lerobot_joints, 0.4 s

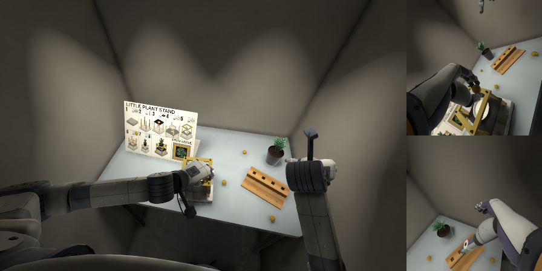R joints 6 13 -17 130 -32 -102 103, 498 -270 1161, 64 6 -76, 9 -100 0, 96, tips 15 -12 123, 21 106 124, 4 106 125, -13 107 122, -28 104 102. L joints 28 49 -71 127 1 -47 47, 423 65 1055, 29 -14 -95, -72 62 -31, 17, tips 15 -29 124, 24 -61 125, 6 -61 125, -10 -40 59, -20 -38 57. Torso joints 938. Base. Camera 126 15 1647, 65 13 -75, 19 -98 0
{"right_j1.pos": 5.7, "right_j2.pos": 12.7, "right_j3.pos": -16.8, "right_j4.pos": 129.6, "right_j5.pos": -32.1, "right_j6.pos": -101.8, "right_j7.pos": 102.6, "right_grip.pos": 100, "right_thumb_x.pos": 15.0, "right_thumb_y.pos": -12.1, "right_thumb_z.pos": 123.1, "right_index_x.pos": 21.1, "right_index_y.pos": 105.7, "right_index_z.pos": 124.2, "right_middle_x.pos": 4.0, "right_middle_y.pos": 106.3, "right_middle_z.pos": 125.3, "right_ring_x.pos": -12.5, "right_ring_y.pos": 106.7, "right_ring_z.pos": 121.6, "right_little_x.pos": -28.1, "right_little_y.pos": 104.4, "right_little_z.pos": 102.2, "left_j1.pos": 28.4, "left_j2.pos": 48.6, "left_j3.pos": -70.8, "left_j4.pos": 127.0, "left_j5.pos": 0.9, "left_j6.pos": -47.4, "left_j7.pos": 47.2, "left_grip.pos": 17, "left_thumb_x.pos": 15.1, "left_thumb_y.pos": -29.5, "left_thumb_z.pos": 124.1, "left_index_x.pos": 24.5, "left_index_y.pos": -60.9, "left_index_z.pos": 125.4, "left_middle_x.pos": 6.4, "left_middle_y.pos": -61.5, "left_middle_z.pos": 124.7, "left_ring_x.pos": -9.6, "left_ring_y.pos": -40.1, "left_ring_z.pos": 58.8, "left_little_x.pos": -20.1, "left_little_y.pos": -37.9, "left_little_z.pos": 57.2, "t1.pos": 938.0, "forward.pos": 0.0, "left.pos": 0.0, "turn_left.pos": 0.0}

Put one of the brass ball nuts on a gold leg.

{"right_j1.pos": 5.7, "right_j2.pos": 12.6, "right_j3.pos": -16.9, "right_j4.pos": 129.6, "right_j5.pos": -32.2, "right_j6.pos": -101.9, "right_j7.pos": 102.6, "right_grip.pos": 100, "right_thumb_x.pos": 14.9, "right_thumb_y.pos": -12.0, "right_thumb_z.pos": 123.1, "right_index_x.pos": 21.1, "right_index_y.pos": 105.6, "right_index_z.pos": 124.3, "right_middle_x.pos": 3.9, "right_middle_y.pos": 106.3, "right_middle_z.pos": 125.3, "right_ring_x.pos": -12.6, "right_ring_y.pos": 106.7, "right_ring_z.pos": 121.6, "right_little_x.pos": -28.2, "right_little_y.pos": 104.3, "right_little_z.pos": 102.2, "left_j1.pos": 31.1, "left_j2.pos": 57.1, "left_j3.pos": -68.3, "left_j4.pos": 127.8, "left_j5.pos": 14.5, "left_j6.pos": -53.8, "left_j7.pos": 50.7, "left_grip.pos": 2, "left_thumb_x.pos": 16.3, "left_thumb_y.pos": -44.2, "left_thumb_z.pos": 119.8, "left_index_x.pos": 22.2, "left_index_y.pos": -52.7, "left_index_z.pos": 122.9, "left_middle_x.pos": 6.1, "left_middle_y.pos": -55.5, "left_middle_z.pos": 122.1, "left_ring_x.pos": -9.7, "left_ring_y.pos": -40.2, "left_ring_z.pos": 58.2, "left_little_x.pos": -19.4, "left_little_y.pos": -37.8, "left_little_z.pos": 57.5, "t1.pos": 938.4, "forward.pos": -0.1, "left.pos": 0.0, "turn_left.pos": 0.0}
